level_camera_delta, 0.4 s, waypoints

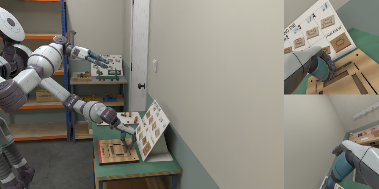R -209 294 1531, 84 43 32, 37 -2 -93, 119, tips 21 -14 152, 30 130 154, 6 130 155. L -58 869 1651, 5 100 3, -97 6 -24, 1, tips 21 -46 153, 34 -67 155, 9 -68 154. Base. Camera 1729, 1 30 95, 100 -3 0

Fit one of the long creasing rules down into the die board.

R500500500500500500500t500500500 L500500500500500500514t500508500i500493500m500494500 B500501500
